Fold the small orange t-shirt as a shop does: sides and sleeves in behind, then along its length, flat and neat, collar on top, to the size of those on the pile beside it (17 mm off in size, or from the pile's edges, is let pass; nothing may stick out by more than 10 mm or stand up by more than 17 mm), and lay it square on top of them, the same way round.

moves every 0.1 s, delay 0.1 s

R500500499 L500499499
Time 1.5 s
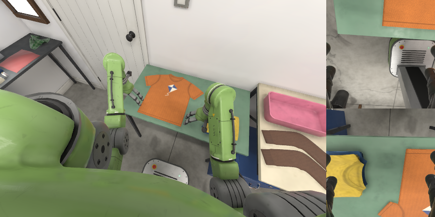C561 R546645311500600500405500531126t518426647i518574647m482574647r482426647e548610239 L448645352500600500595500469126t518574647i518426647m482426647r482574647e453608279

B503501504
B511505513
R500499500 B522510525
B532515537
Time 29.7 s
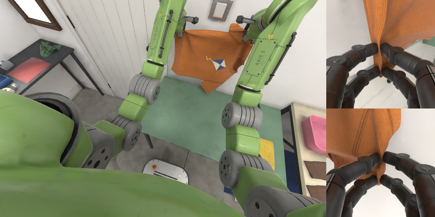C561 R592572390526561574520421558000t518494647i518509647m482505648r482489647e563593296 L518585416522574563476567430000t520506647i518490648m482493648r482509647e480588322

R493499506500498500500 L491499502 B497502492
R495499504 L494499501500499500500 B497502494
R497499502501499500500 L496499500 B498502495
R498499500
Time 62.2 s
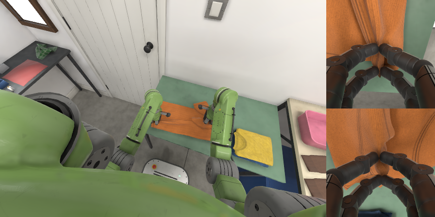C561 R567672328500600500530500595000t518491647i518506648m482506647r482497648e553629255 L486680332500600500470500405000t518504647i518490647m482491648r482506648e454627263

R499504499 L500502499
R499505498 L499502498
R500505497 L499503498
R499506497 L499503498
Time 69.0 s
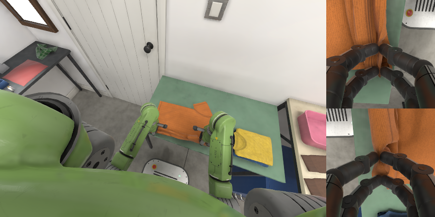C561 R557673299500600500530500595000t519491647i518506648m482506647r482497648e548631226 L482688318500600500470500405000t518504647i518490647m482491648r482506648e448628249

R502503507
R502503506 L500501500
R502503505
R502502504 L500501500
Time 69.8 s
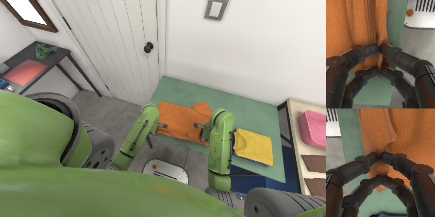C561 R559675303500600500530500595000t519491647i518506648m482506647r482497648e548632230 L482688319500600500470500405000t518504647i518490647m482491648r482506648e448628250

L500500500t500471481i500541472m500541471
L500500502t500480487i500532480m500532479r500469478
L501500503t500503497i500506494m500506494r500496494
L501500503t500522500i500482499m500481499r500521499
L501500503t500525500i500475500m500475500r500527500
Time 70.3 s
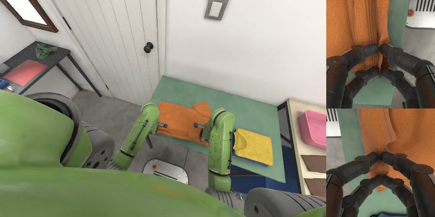C561 R559675303500600500530500595000t519491647i518506648m482506647r482497648e548632230 L482688320500600500470500405000t518507646i518491645m482491646r482508646e449629251

L501500503t500524501i500475502m500474502r500528501
L501500502t500511500i500485500m500486500r500513500
L501499502i500491500m500493500r500503500
L501499503
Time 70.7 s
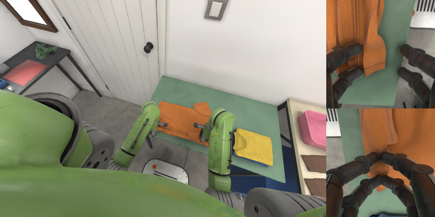C561 R559675303500600500530500595000t519491647i518506648m482506647r482497648e548632229 L483688321500600500470500405051t518534647i518466646m482466646r482534647e449629252

L500500503t500499500i500499500
L500500502i500502500m500502500
L501500502i500503500
L501500503i500503500m500503500
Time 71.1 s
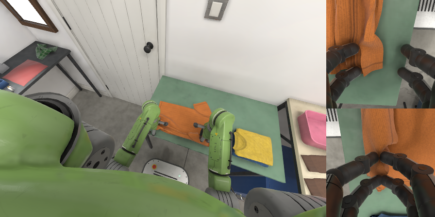C561 R559675303500600500530500595000t519491647i518506648m482506647r482497648e548632229 L483688322500600500470500405052t518533647i518465646m482465646r482533647e450629253

L501500503
L501499503
L501499502i500501501
L500500502
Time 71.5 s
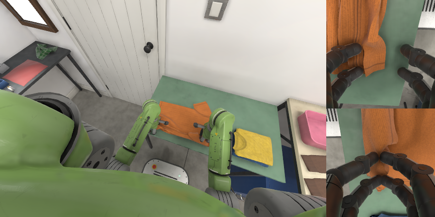C561 R559675303500600500530500595000t519491647i518506648m482506647r482497648e548632229 L484688324500600500470500405049t518533647i518467646m482467646r482533647e450629254

L500500502
Li500499500
Lm500499500
L500500500
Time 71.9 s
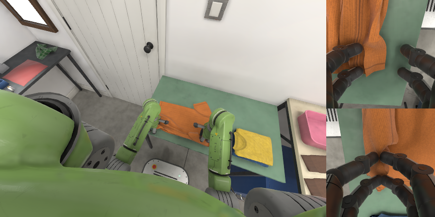C561 R559675303500600500530500595000t519491647i518506648m482506647r482497648e548632229 L484688325500600500470500405049t518533647i518468647m482467646r482533647e451629255

Li500498500
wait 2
Rt500527484i500463474m500466476r500536473 L500497499
R500499499t500512492i500481488m500484489r500517487 L500494499
R500498499t500495498i500505497m500506498r500492497 L500494500
Rt500488500i500514499m500515500r500483499 L500494499
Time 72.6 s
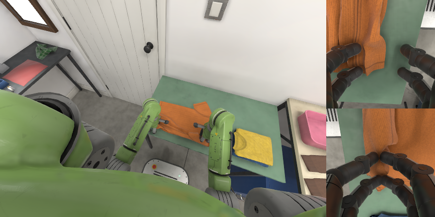C561 R559675303500600500530500595000t519490646i518507647m482506646r482496647e548632229 L484687325500600500470500405050t518533647i518467647m482467646r482533647e451629255

R500498500500499500500t500487501i500517500r500484501 L500494499
R500496500500497500500t500492501i500512501 L500494499i500501500
R500493501500493500500t500498500i500504500 L500494500
R500491502500490500500 L500494499
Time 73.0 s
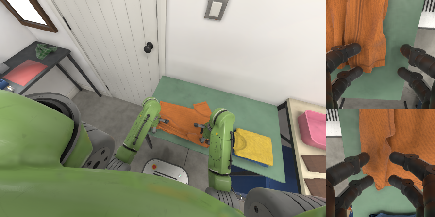C561 R559674303500600500527500596027t519478647i518522646m482520647r482480647e548631230 L484684324500600500470500405050t518533647i518467647m482467646r482533647e451628255

R501489504500489500500t500501500i500499500 L500494499
R501488505500489500500 L500494500
R501490506500489500500 L500494500
R502492506500488500500 L499495499
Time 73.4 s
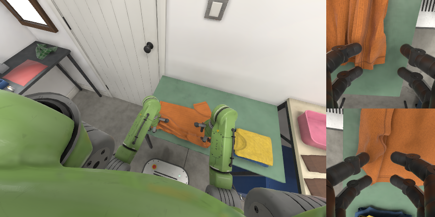C561 R559669306500600500510500599026t519479647i518521646m482521647r482479647e548628233 L484682325500600500470500405050t518533647i518467647m482467646r482533647e451627255

R502495506500487500500 L499496499
R501498507500485500500 L500496499
R501498508500485500500 L500495500
R502499507500485500500 L500495501
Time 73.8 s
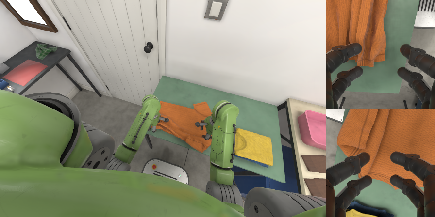C561 R560667309500600500489500599026t519479647i518521646m482521647r482479647e549627236 L484680325500600500470500405050t518533647i518467647m482467646r482533647e451627256

R502499508500484500500 L501496502
R502498509500484500500 L501496503
R502498509501484500500 L501496504
R502499509501484500500 L501495505
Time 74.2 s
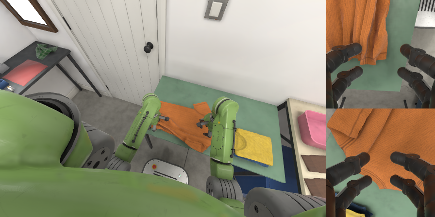C561 R561667313500600500466500594026t519479647i518521646m482521647r482479647e549625240 L484678326500600500470500405050t518533647i518467647m482467646r482533647e452626257

R502499510500484500500 L501495506
R502498511500484500500 L502496506
R502499511500484500500 L502496507
R503499511501484500500 L502495508
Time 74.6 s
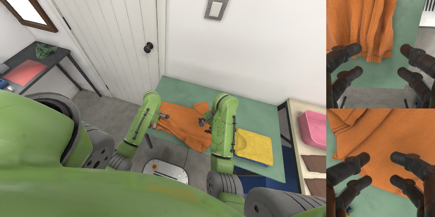C561 R562667318500600500444500583026t519479647i518521646m482521647r482479647e550624245 L485677329500600500470500405050t518533647i518467647m482467646r482533647e453626260

R503499511501483500500 L502496508
R502499511500483500500 L502496508
R502498512500483500500 L502496509
R502499512501484500500 L502496510
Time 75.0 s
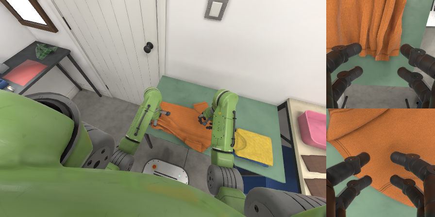C561 R563667323500600499425500566026t519479647i518521646m482521647r482479647e551622250 L486675333500600500470500405050t518533647i518467647m482467646r482533647e455625264

R503499512501484500500 L502497510
R503499511500483500500 L503497510
R502499511500483500500e502492511 L503497509
R502499512501483500500 L502496510e504501510
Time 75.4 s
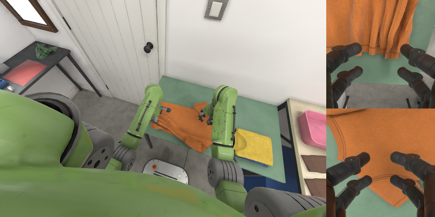C561 R564667328500600499411500545026t519479647i518521646m482521647r482479647e552620255 L487674337500600500470500405050t518533647i518467647m482467646r482533647e457624268

R502499512501483500500 L502497509
R503499511500483500500 L502498509
R503498512501484500500 L503498509
R502499511501484500500 L502499509
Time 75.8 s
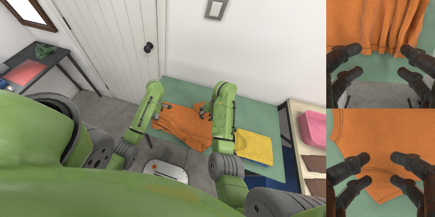C561 R565666334500600499402500520026t519479647i518521646m482521647r482479647e553618260 L488673342500600500470500405050t518533647i518467647m482467646r482533647e459625273

R502499510500483500500 L502499509
R502499510500483500500 L502499508
R502500510501483500500 L502499507
R502500510501483500500 L502500507
